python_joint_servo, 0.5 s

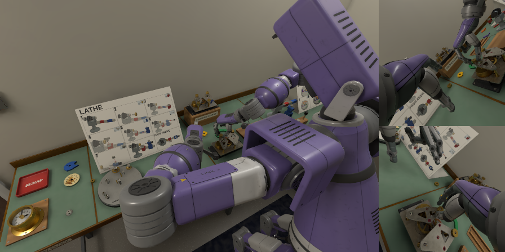R joints 117 21 -111 121 40 -62 87, 430 66 76, 3 4 -100, 86 52 5, 16, tips 16 32 124, 24 63 126, 5 63 125, -10 42 56. L joints 17 97 -23 139 -13 -20 89, 419 216 120, 42 -19 -89, -74 49 -45, 96, tips 15 12 123, 24 -105 124, 6 -106 125, -10 -40 66. Torso joints 443. Base. Camera -74 507 713, 66 -34 -67, -46 -89 0
right.servo_j([2.050, 0.373, -1.937, 2.104, 0.695, -1.075, 1.514])
right.gripper.move(0.016)
right.move_thumb(0.016, 0.032, 0.124)
right.move_index(0.024, 0.063, 0.126)
right.move_middle(0.005, 0.063, 0.125)
right.move_ring(-0.010, 0.042, 0.056)
left.servo_j([0.292, 1.692, -0.406, 2.424, -0.236, -0.352, 1.560])
left.gripper.move(0.096)
left.move_thumb(0.015, 0.012, 0.123)
left.move_index(0.024, -0.105, 0.124)
left.move_middle(0.006, -0.106, 0.125)
left.move_ring(-0.010, -0.040, 0.066)
torso.move(0.443)
base.move(0.000, 0.000, 0.000)

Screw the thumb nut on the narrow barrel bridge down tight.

right.servo_j([2.253, 0.401, -2.185, 1.972, 1.038, -0.380, 0.818])
right.gripper.move(0.022)
right.move_thumb(0.015, 0.028, 0.124)
right.move_index(0.024, 0.064, 0.126)
right.move_middle(0.006, 0.065, 0.125)
right.move_ring(-0.010, 0.040, 0.061)
left.servo_j([0.294, 1.695, -0.406, 2.426, -0.235, -0.354, 1.562])
left.move_index(0.024, -0.106, 0.124)
left.move_middle(0.005, -0.106, 0.125)
